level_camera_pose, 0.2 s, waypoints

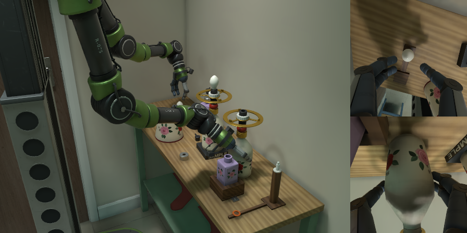R 225 699 1086, 59 74 33, -48 0 88, 84, tips 0 -50 145, 12 51 146, -12 51 146. L 6 675 1612, -4 100 6, 57 7 -82, 46, tips 0 32 146, 12 -31 147, -12 -31 146. Base. Camera 792, -1 44 90, 100 3 0
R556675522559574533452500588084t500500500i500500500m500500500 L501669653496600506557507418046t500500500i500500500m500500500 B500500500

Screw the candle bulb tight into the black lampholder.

R556675521560573534451500587069t500530496i500475498m500476498 L501681654496600506557507418045
